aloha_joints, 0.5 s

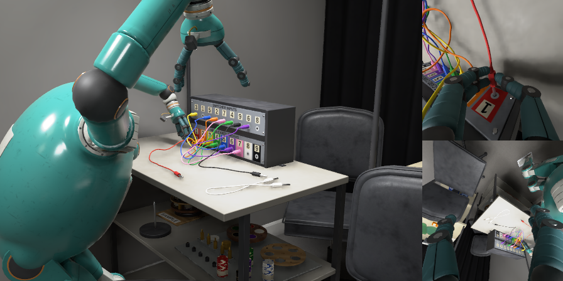R joints 107 129 -28 102 139 -115 -116, 280 -402 392, 25 25 -94, -83 55 -7, 126, tips 0 -75 146, 12 74 147, -12 74 147. L joints 115 104 -118 66 156 -70 -115, 487 556 43, 26 -50 -83, -13 83 -54, 6, tips 0 12 145, 12 -12 146, -12 -11 146. Torso joints 365. Base. Camera -26 -1320 490, 31 92 -23, 95 -32 0
[2.013, 1.823, -2.059, 1.149, 2.716, -1.217, -2.001, 0.05, 0.000, 0.012, 0.145, 0.012, -0.012, 0.146, -0.012, -0.011, 0.146, 1.869, 2.245, -0.489, 1.786, 2.431, -2.010, -2.031, 1.00, 0.000, -0.075, 0.146, 0.012, 0.074, 0.147, -0.012, 0.074, 0.147, 0.365, 0.000, 0.000, 0.000]

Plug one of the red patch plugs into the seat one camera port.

[1.996, 1.793, -2.052, 1.101, 2.737, -1.233, -2.014, 0.00, 0.000, -0.008, 0.135, 0.012, 0.003, 0.139, -0.012, 0.008, 0.137, 1.870, 2.246, -0.489, 1.787, 2.431, -2.010, -2.031, 1.00, 0.000, -0.075, 0.146, 0.012, 0.074, 0.147, -0.012, 0.074, 0.147, 0.366, 0.000, 0.000, 0.000]
